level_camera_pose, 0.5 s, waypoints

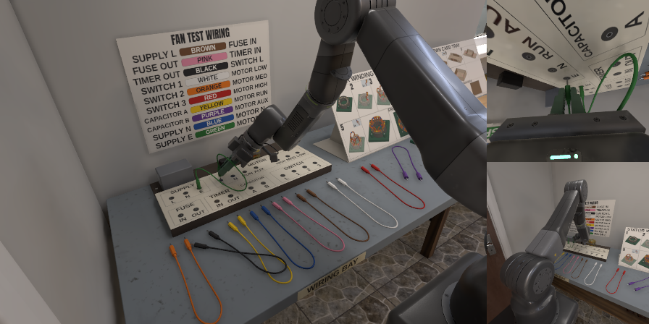R -104 445 741, -72 69 1, -2 -1 -100, 11. Base. Camera 1335, -4 49 87, 100 9 0
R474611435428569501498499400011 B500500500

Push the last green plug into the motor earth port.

R474614435428569502498500400000
